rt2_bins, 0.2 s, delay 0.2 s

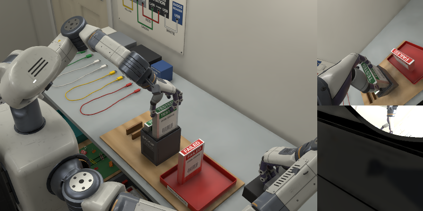R 477 -487 255, -1 0 -100, 0 100 0, 11, tips 15 31 124, 22 57 125, 4 58 125, -13 57 122, -28 54 109. L 472 -62 246, -2 2 -100, -98 19 2, 75, tips 14 -4 125, 21 -73 125, 3 -114 123, -13 -111 120, -27 -91 108. Base. Camera -154 -748 998, 52 59 -62, 76 -65 1

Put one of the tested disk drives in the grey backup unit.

0 128 128 128 128 128 128 255 128 128 128 128 128 128 128 128 128 128 128 128 128 128 128 128 128 104 128 128 128 95 128 128 128 128 128 128 128 128 128 128 128 128 128 128 128 128 128 128
